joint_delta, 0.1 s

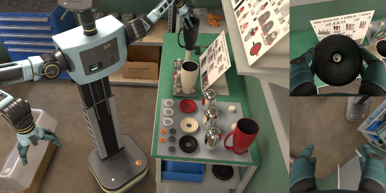R joints 8 106 3 110 -71 95 111, 379 -417 497, 0 0 -100, 0 100 0, 112, tips 19 -66 131, 19 66 131, -19 66 131, -19 -66 131. L joints -53 35 115 64 -110 93 -146, -62 773 393, 47 33 -82, 58 -81 0, 103, tips 20 59 131, 19 -60 131, -19 -59 131, -19 59 131. Torso joints 913. Base. Camera 1029 -362 1284, -58 38 -72, 58 81 -4

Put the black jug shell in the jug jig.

R500500500500499500500500 L497499501490498495493485t499469502i502548498m502549498r502452498 B500500500
